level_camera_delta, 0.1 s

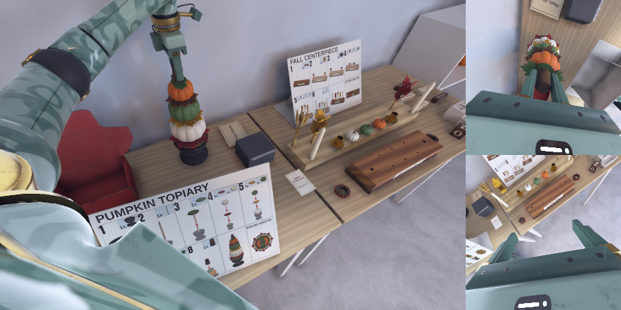R 597 268 207, -1 76 64, 100 0 3, 110. L -159 332 589, 1 100 1, 45 1 -89, 28. Base. Head 33 50. Camera 1477, 0 77 64, 100 0 0

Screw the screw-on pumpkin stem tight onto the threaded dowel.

R500500500500500500499 L499500500501501501489 B500500500
